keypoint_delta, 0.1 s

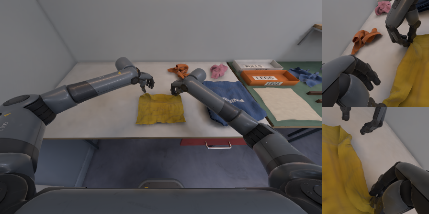R 99 526 523, 0 100 1, -61 -1 79, 0, tips 17 46 120, 24 58 125, 6 58 124, -13 52 121. L -84 479 531, 1 100 0, -64 0 -77, 36, tips 17 -21 123, 26 -73 125, 6 -73 124, -15 -73 121. Base. Head 0 52. Camera 1359, 0 78 62, 100 0 0

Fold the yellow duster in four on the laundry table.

R500500500t505527484i498478490m500489495r500500500 L500499500496500495502501502t500500500i500500500m500500500r500500500 E501500
